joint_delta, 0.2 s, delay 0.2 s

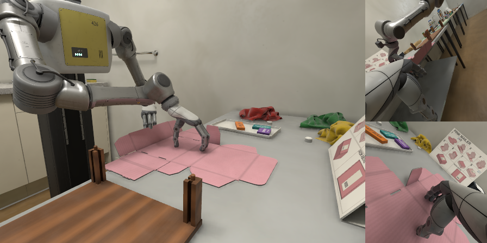R joints 48 26 -71 97 19 -70 68, 636 6 778, 0 -1 -100, 96 26 0, 79, tips 11 5 134, 25 99 136, 6 101 135, -11 100 131. L joints -10 40 -50 135 4 -46 17, 359 100 753, 17 -18 -97, -68 69 -25, 101, tips 9 7 133, 25 -109 135, 6 -112 135, -11 -112 131. Torso joints 721. Base. Camera 980 -608 1037, -50 83 -24, 85 52 1

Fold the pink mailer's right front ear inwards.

R523532521585526439511506t499496500i500502500m500501501r500502500 L621591479589598407554472t502487501i500514500m500516500r500516500 B500500500
